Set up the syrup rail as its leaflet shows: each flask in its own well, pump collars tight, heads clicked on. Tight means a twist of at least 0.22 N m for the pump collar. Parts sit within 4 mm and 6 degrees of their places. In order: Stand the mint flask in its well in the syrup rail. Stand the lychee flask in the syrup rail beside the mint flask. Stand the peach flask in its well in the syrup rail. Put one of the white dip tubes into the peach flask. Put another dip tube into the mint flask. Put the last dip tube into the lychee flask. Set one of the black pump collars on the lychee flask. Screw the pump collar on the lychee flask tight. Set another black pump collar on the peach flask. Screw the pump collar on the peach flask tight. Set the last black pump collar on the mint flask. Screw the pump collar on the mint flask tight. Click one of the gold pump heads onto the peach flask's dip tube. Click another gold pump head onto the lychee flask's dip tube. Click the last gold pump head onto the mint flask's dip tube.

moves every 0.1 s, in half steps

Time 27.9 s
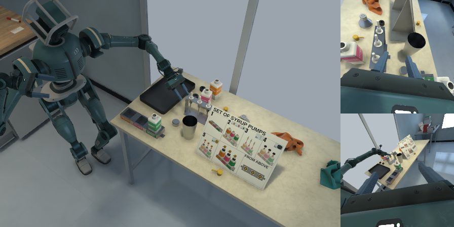C548 R363747512597523505504503400110e280801495 L527808557554563444428501431048e466780656

B491538470
B491537470
B491536471
B491535471
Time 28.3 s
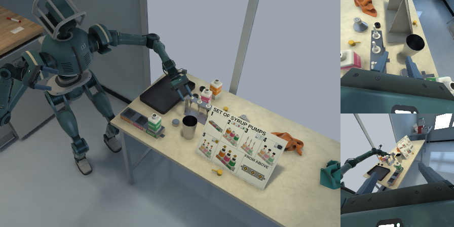C548 R364747524597523496495503400110e279801515 L531808554549563440422501438048e479780658

B492534472
B492534473
B492533474
B492531475
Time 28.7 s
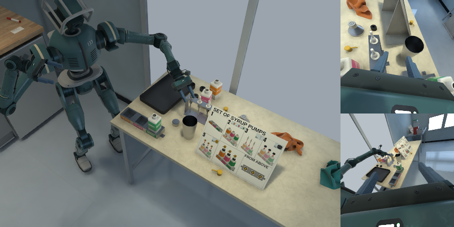C548 R365747536597523488487503401110e280801533 L535808552544563436417501445048e491780660

B493529476
B493528477
B493527478
B493526479
